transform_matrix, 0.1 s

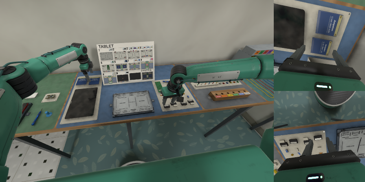R 467 -252 63, -1 0 -100, -5 100 0, 46. L 796 258 64, -1 0 -100, 100 -1 -1, 98. Base. Camera 132 -12 566, 67 -10 -74, -14 -99 0
right matrix: -0.998 -0.054 -0.006 0.467 -0.054 0.999 -0.003 -0.252 0.006 -0.003 -1.000 0.063; gripper: 0.046
left matrix: 0.009 1.000 -0.010 0.796 1.000 -0.009 0.002 0.258 0.002 -0.010 -1.000 0.064; gripper: 0.098
base: 0.000 0.000 0.000

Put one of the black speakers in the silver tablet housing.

right matrix: -0.999 -0.054 -0.006 0.469 -0.054 0.999 -0.003 -0.254 0.007 -0.003 -1.000 0.061
